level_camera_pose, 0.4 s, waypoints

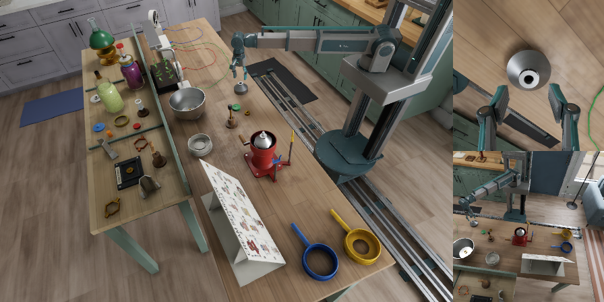R -7 962 1363, 0 100 -1, -92 0 40, 54. Camera 1071, -7 77 63, 100 9 0
R498741591500600499408500540054

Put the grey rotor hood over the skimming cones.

R498751591500600500408500540054
